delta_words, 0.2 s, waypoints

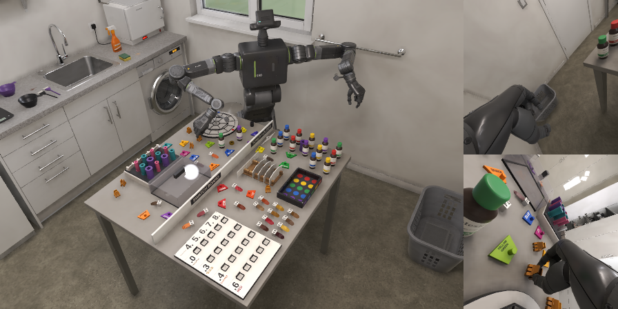R -268 1277 1745, -36 92 14, -60 -12 -79, 5, tips 15 32 124, 16 59 125, 6 45 63, -10 43 56, -22 41 51. L 651 1157 1823, 0 100 0, -61 0 79, 19, tips 15 -23 124, 15 -71 126, 6 -44 74, -10 -40 66, -22 -39 60. Base. Camera 1313, -4 63 77, 100 6 0

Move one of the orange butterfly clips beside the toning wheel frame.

R down 1 close 5t501500500i500499500m500500500r500500500l500500500 L right 0 tipaway 0 open 1t500500500i500500500m500500500r500500500l500500500 B500500500
